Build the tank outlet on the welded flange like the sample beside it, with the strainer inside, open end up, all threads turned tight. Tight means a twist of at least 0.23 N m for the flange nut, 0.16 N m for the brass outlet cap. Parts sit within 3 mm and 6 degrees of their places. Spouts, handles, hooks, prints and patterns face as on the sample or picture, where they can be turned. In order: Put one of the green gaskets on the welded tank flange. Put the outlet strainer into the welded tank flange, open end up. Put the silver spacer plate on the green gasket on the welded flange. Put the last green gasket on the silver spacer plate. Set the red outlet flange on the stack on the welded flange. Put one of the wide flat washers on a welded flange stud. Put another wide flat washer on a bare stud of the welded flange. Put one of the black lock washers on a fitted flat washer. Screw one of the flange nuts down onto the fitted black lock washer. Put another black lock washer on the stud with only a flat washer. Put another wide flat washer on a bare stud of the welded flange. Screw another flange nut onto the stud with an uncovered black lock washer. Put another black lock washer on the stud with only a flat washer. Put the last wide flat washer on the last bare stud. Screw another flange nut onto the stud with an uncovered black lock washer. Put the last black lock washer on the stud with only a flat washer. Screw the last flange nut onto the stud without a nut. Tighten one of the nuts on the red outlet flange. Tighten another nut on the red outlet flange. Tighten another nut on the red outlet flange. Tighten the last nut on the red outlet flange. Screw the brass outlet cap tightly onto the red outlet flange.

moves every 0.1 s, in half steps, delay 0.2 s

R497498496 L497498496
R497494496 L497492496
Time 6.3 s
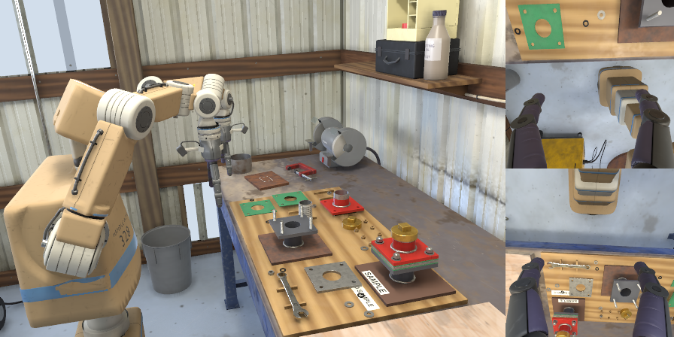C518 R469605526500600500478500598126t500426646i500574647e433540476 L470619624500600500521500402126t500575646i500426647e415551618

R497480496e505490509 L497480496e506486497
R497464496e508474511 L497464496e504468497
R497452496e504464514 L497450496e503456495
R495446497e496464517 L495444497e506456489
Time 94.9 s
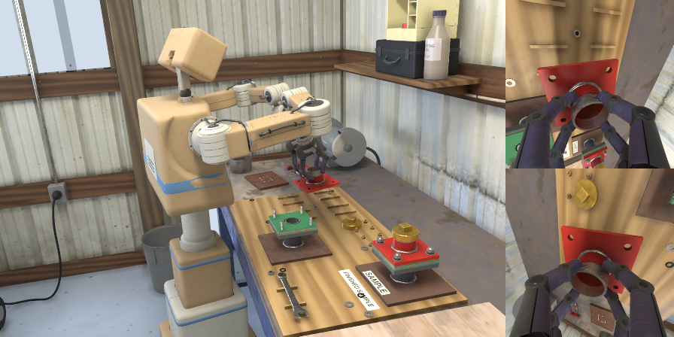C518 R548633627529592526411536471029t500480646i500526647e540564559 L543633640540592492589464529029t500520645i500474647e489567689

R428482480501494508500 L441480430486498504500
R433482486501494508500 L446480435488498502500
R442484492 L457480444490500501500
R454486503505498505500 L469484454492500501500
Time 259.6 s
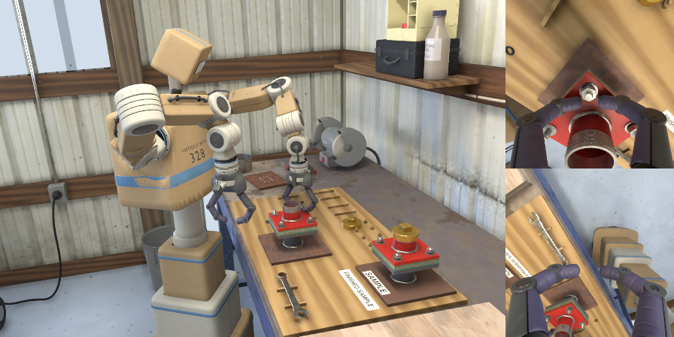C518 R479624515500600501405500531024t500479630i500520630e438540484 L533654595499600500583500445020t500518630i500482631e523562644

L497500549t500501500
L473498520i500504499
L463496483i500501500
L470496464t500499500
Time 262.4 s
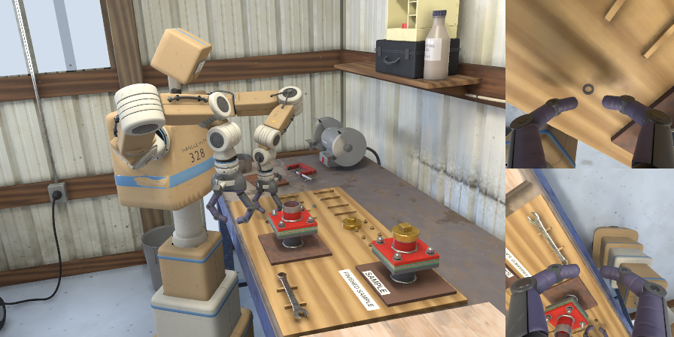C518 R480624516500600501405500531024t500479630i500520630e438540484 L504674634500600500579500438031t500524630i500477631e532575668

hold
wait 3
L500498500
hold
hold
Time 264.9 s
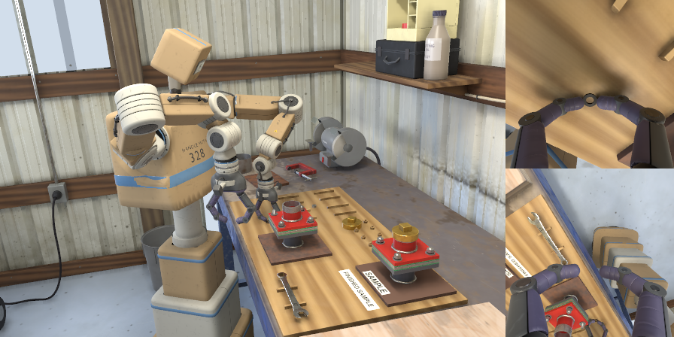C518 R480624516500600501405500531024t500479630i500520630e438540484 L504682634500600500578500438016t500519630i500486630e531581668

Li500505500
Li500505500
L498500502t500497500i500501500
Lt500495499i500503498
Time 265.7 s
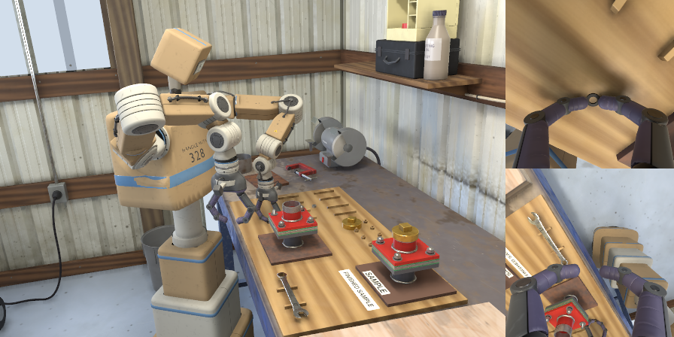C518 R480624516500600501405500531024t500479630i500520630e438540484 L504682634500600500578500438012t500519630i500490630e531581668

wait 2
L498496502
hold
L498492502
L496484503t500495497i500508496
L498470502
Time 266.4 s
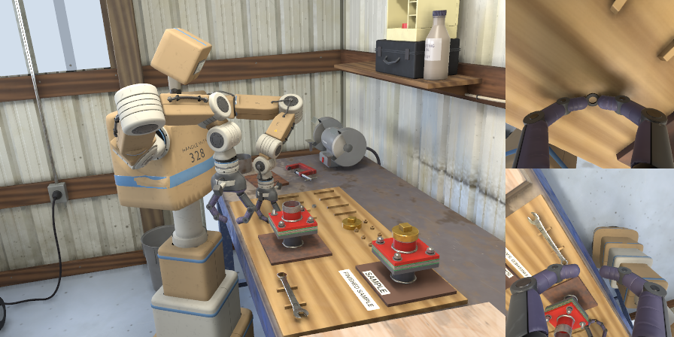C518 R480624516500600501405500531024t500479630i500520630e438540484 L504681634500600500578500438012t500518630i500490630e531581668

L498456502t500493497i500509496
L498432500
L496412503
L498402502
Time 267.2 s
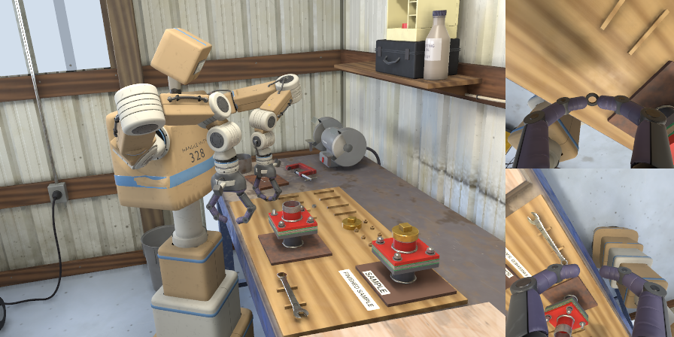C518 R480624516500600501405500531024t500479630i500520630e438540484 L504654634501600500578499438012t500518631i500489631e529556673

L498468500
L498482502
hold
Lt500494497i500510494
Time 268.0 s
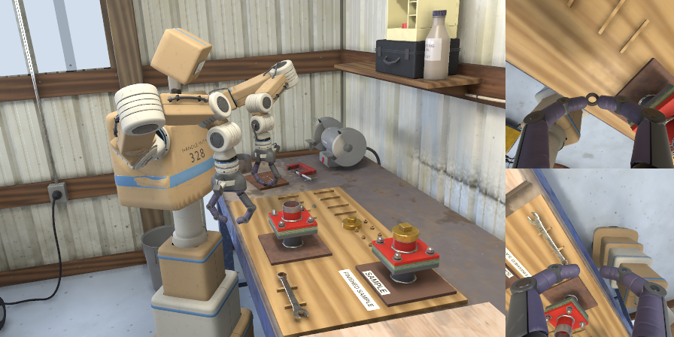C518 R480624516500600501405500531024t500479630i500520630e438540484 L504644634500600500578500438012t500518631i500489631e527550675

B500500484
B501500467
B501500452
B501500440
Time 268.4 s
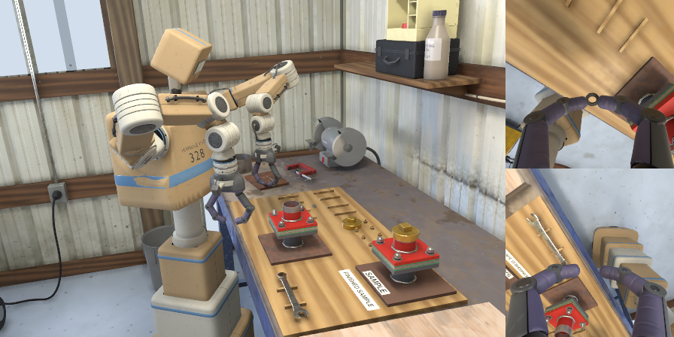C518 R477624515500600500406500534024t500479630i500520630e432540484 L505644632500600500576500435012t500518631i500489631e530550670

B501500436
B501500435
B501500438
B501501448
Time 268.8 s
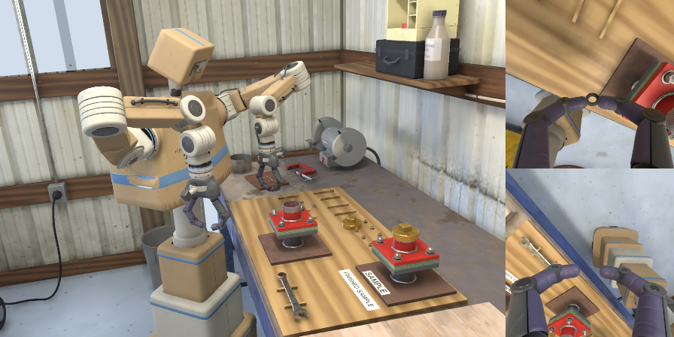C518 R459624508500600501414500550024t500479630i500520630e409540486 L508644618500600500563500423012t500518631i500489631e540550651

B501501462
B501500478
hold
hold
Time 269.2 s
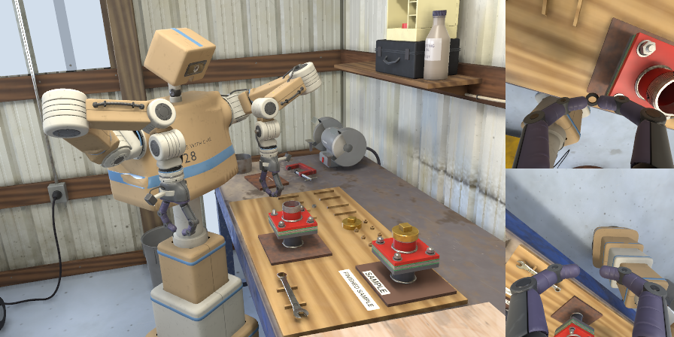C518 R445624505501600500422500562024t500479630i500520630e395540490 L508644607500600500552500414012t500518631i500489631e544550638

hold
hold
L499496496500516500500
L500494488500538500500
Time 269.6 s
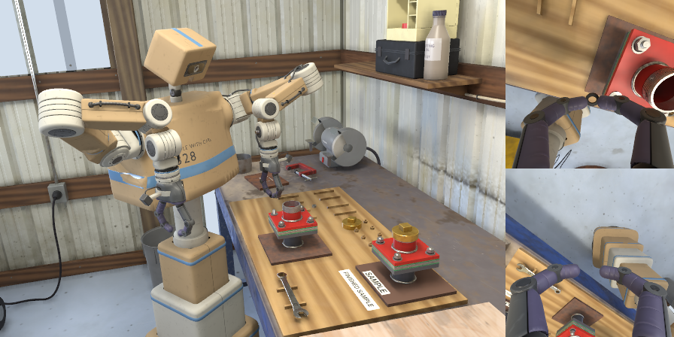C518 R445624505500600500422500562024t500479630i500520630e394540489 L508644607500600500551500414012t500518631i500489631e544550637

L503492477500560500500
L504492471498578500500
L503490467498588500500
L504490469500590500500e487490484
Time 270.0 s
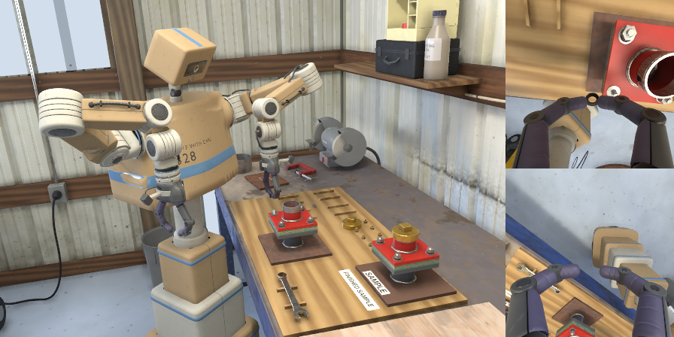C518 R445624505500600500422500562024t500479630i500520630e395540489 L509643603500600500521500402012t500518631i500489631e543550636

L502490473500578500500
L501492478498566500500
L502496486498546500500
L501502494498528500500
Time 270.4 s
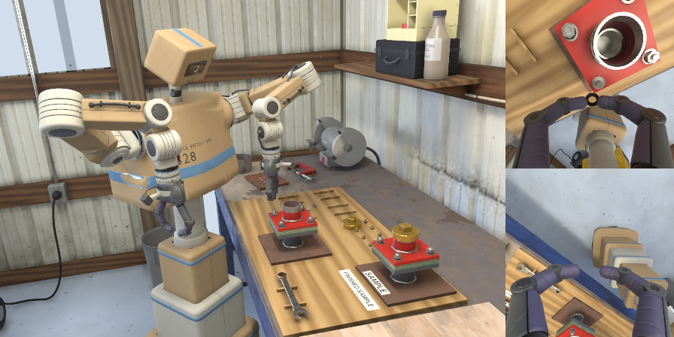C518 R445624505500600500422500562024t500479630i500520630e395540490 L510642596500600500462500408012t500518631i500489631e541548632

L500502500500514500500
hold
hold
L498506502
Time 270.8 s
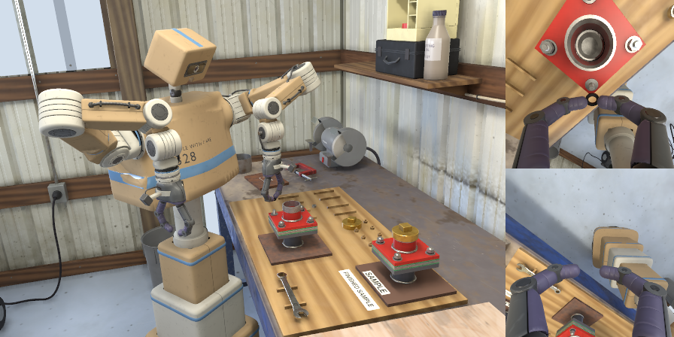C518 R445624505500600500422500562024t500479630i500520630e394540490 L510642594499600500445500417012t500518631i500489631e541548631

L498516502
L500524502
L500526502
L498520502
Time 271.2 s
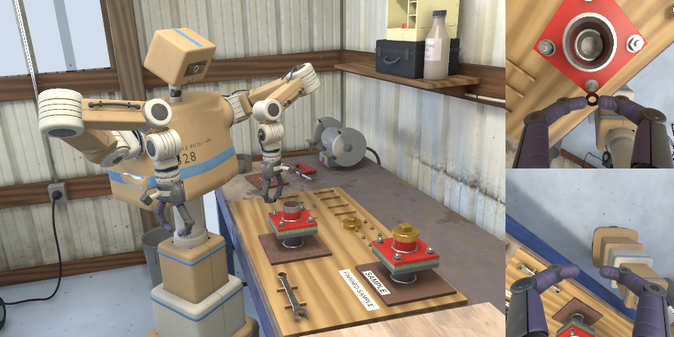C518 R445624505500600500422500562024t500479630i500520630e394540490 L510645594500600500445500416012t500518631i500489631e541551630

L499514504
L499506504
hold
hold
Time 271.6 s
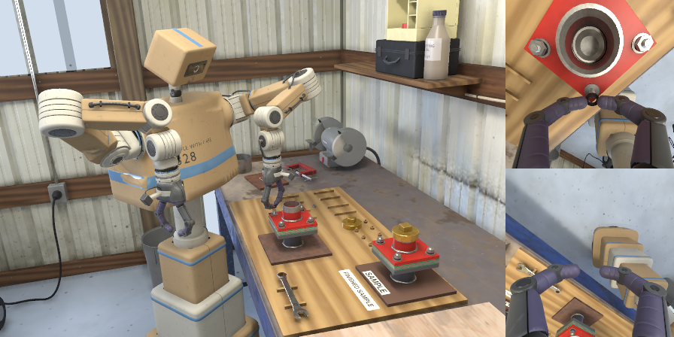C518 R445624505500600500422500562024t500479630i500520630e394540490 L510649594500600500445500416012t500518631i500489631e542554629

L500500502
L500502502
L500504502
L498504502
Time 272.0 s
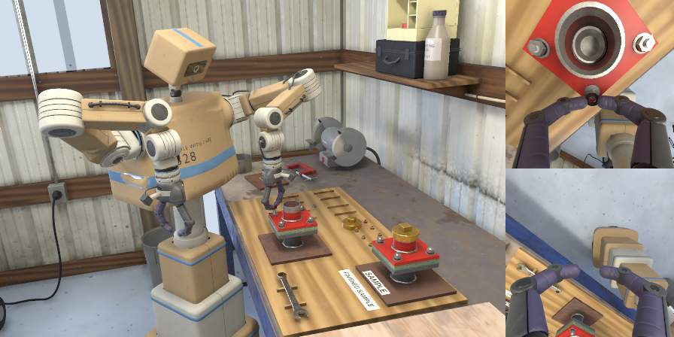C518 R445624505500600500422500562024t500479630i500520630e394540490 L510650594500600500445500416012t500518631i500489631e542554629

L499508504
L499510504
L500512502
L500512502
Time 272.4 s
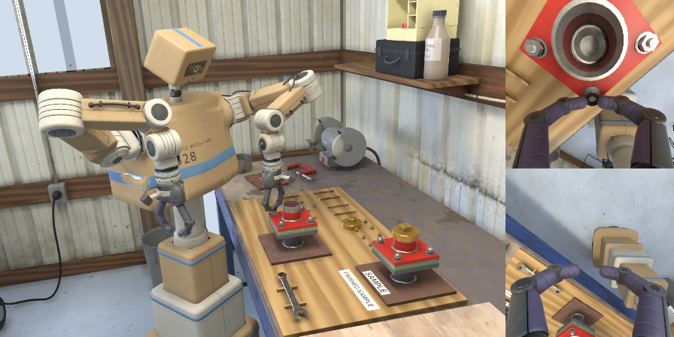C518 R445624505500600500422500562024t500479630i500520630e394540490 L510652594499600500445500416012t500518631i500489631e542556628

L501510504
L499506504
hold
hold
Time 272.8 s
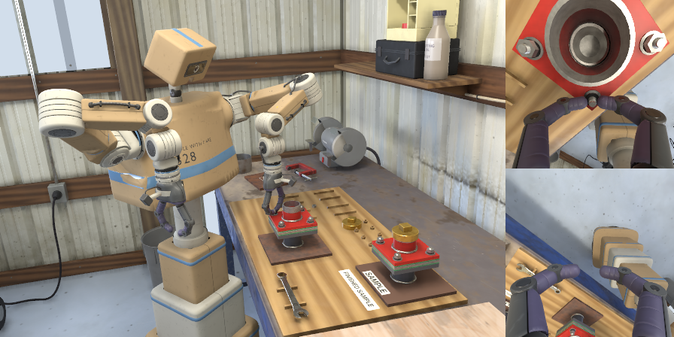C518 R445624505500600500422500562024t500479630i500520630e394540490 L510654594499600500445500416012t500518631i500489631e542558628

L500498502
hold
Lt500496498i500508496
Lt500498499i500503499
Lt500501500i500499500
Lt500503500i500496500
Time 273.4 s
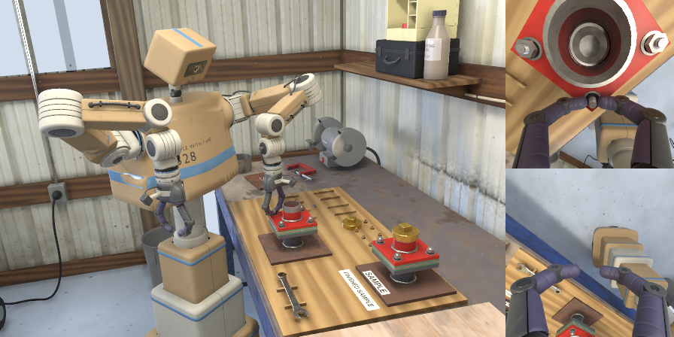C518 R445624505500600500422500562024t500479630i500520630e394540490 L510654594500600500445500416012t500518631i500490631e542558628

Lt500506500i500494500
Lt500506500i500489500
Lt500503499
Lt500500499i500494499
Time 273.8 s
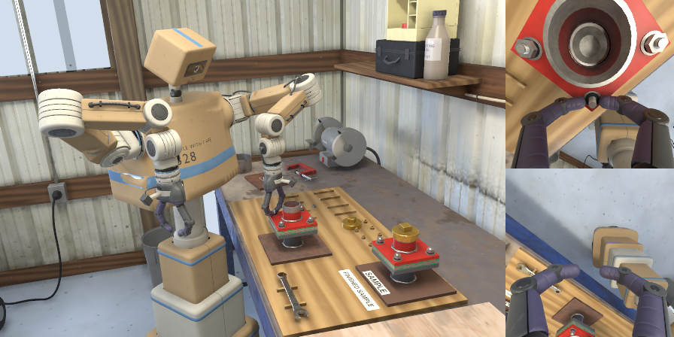C518 R445624505500600500422500562024t500479630i500520630e394540490 L510654594500600500445500416022t500523631i500484631e542558628

hold
Lt500499500
L499496504
L501478510
L509462519500496500500
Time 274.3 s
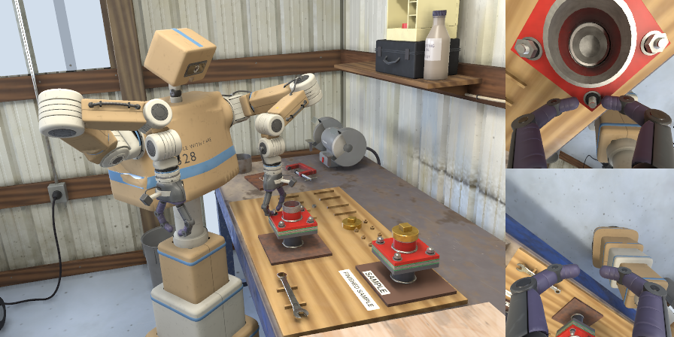C518 R445624505500600500422500562024t500479630i500520630e394540490 L510654594500600500445500416028t500523630i500478630e542558628

L527460549500482500500
L546466578500470500500e530474593
L557486597500464500500e532490610
L559508600500464500500e529512615
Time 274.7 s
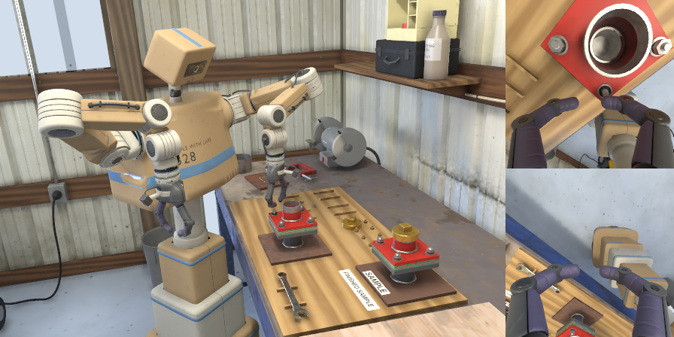C518 R444624505501600501422500562024t500479630i500520630e395540490 L516647603500600500456500410028t500523630i500478630e546552640

L560526602500462500500
L557536599502462500500
L557544597502464498500
L556546595502464498500
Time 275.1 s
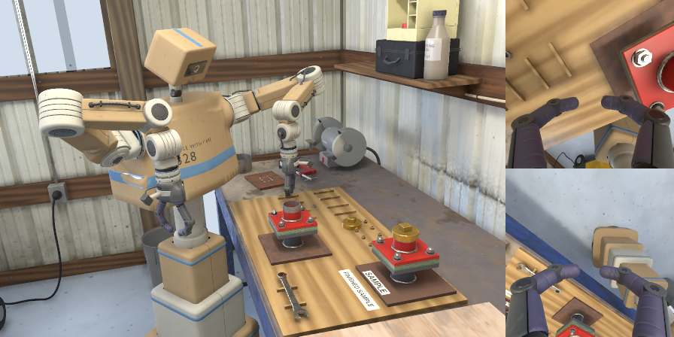C518 R445624505500600500422500562024t500479630i500520630e394540489 L528652624499600499482499402028t500523630i500478630e551557666

L554544593502464498500
L554546595500464498500e469542608
L554546593500464498500e462544599
L553544587500466498500e460544583
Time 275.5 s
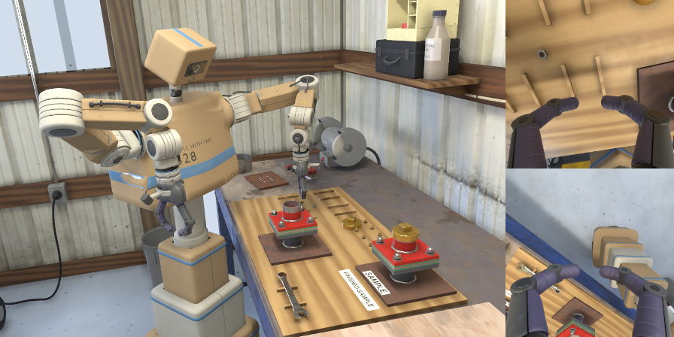C518 R445624505500600500422500562024t500479630i500520630e394540489 L541662644500600499508500400028t500523630i500478630e548568691

L546540578502470498500e467538562
L533534560502474498500e473526538
L519530536502484498500e488516516
L508526515e496512501
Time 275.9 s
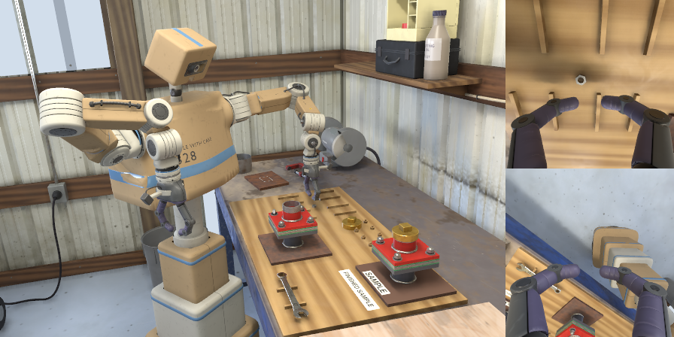C518 R445624505500600500422500562024t500479630i500520630e395540489 L551671661500600500531500405028t500523630i500478630e540576706

L501512504
L498502500
hold
hold
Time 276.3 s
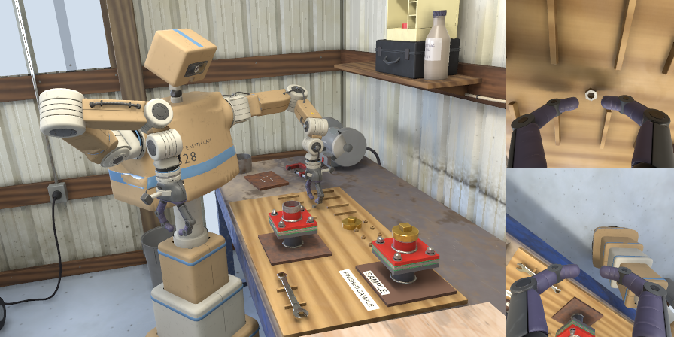C518 R445624505500600500422500562024t500479630i500520630e395540490 L552675663500600500533500406028t500523630i500478630e539578707

hold
hold
L497496496
hold
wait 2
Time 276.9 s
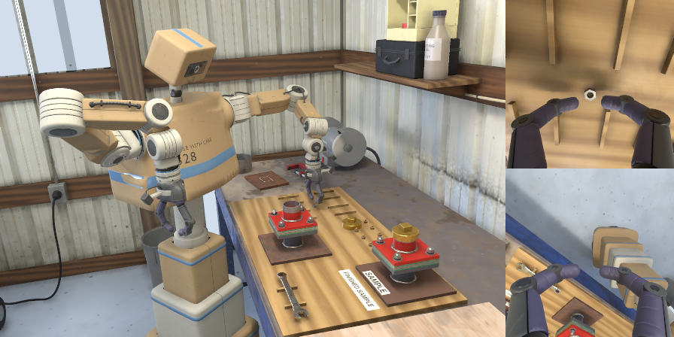C518 R445624505500600500422500562024t500479630i500520630e395540490 L552675663501600500533500406028t500523630i500478630e539577706

L494512499498492500500
L494526499498486502500
L496528501500488502500
L498522500
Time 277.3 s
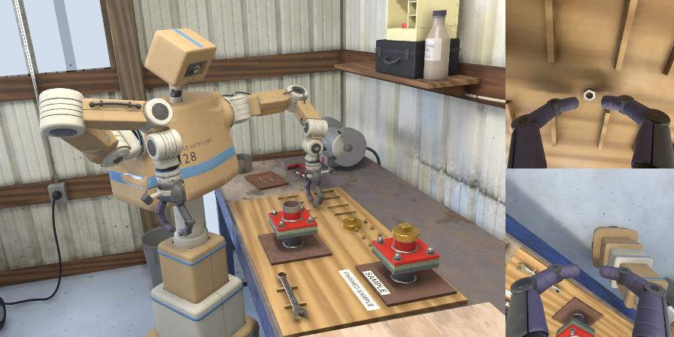C518 R445624505500600500422500562024t500479630i500520630e395540490 L551678662500600500538500407028t500523630i500478630e540578706

L498510500
hold
hold
L496498501t500495500i500505500
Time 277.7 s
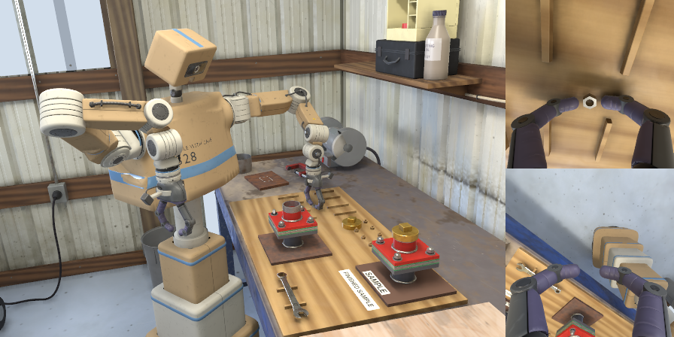C518 R445624505500600500422500562024t500479630i500520630e395540490 L551682662499600500540500408028t500523630i500478630e541579704

hold
hold
L498500500t500497500i500505500
Li500505500
L498498500t500498501
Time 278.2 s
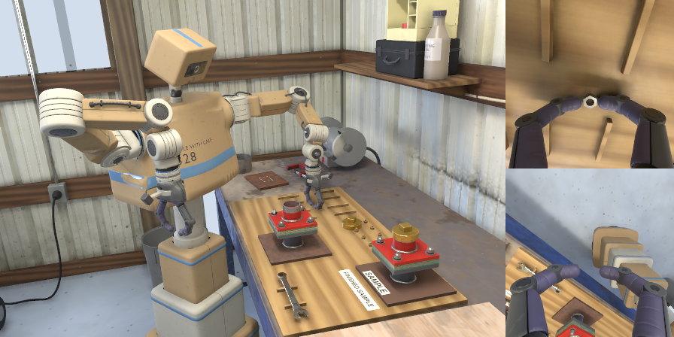C518 R445624505500600500422500562024t500479630i500520630e395540490 L551682662499600500540500408019t500518630i500483630e541579704

Lt500500501i500501501
Lt500500499i500502499
Lt500498498i500505497
Lt500497498i500507496
hold
